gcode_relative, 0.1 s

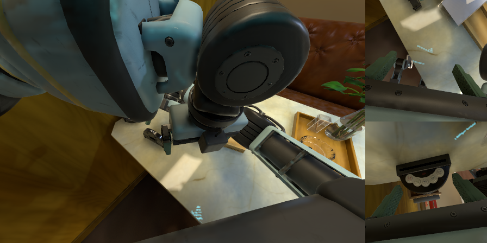R 548 19 65, -54 50 -67, -67 -74 -1, 97. L 360 -71 209, 16 7 -98, 2 -100 -7, 110. Base. Head -12 49. Camera 225 -16 452, 65 -13 -75, -20 -98 0

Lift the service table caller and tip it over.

T1 G91 G1 X2.5 Y-16.7 Z3.7 A-0.6 B-1.6 C0.4 S64.6
T2 G91 G1 X4.9 Y3.2 Z-2.2 A0.1 B0.5 C-1.2 S110.0
